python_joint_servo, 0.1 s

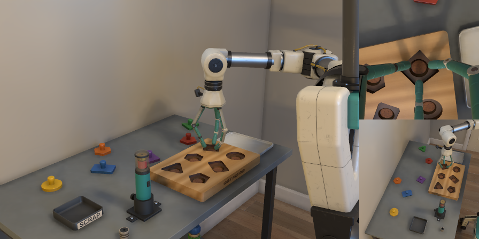R joints 87 60 -79 102 -95 93 -4, 525 -261 825, 0 1 -100, -71 -71 -1, 35, tips 0 -24 199, 21 12 199, -21 12 199. Torso joints 250. Base. Camera -184 850 1425, 57 -74 -36, -80 -61 0
arm.servo_j([1.514, 1.044, -1.374, 1.775, -1.654, 1.618, -0.065])
arm.gripper.move(0.035)
arm.move_thumb(0.000, -0.024, 0.199)
arm.move_index(0.021, 0.012, 0.199)
arm.move_middle(-0.021, 0.012, 0.199)
torso.move(0.250)
base.move(0.000, 0.000, 0.000)

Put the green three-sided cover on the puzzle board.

arm.servo_j([1.552, 1.052, -1.353, 1.750, -1.669, 1.640, -0.093])
arm.gripper.move(0.037)
arm.move_index(0.022, 0.013, 0.199)
arm.move_middle(-0.022, 0.013, 0.199)
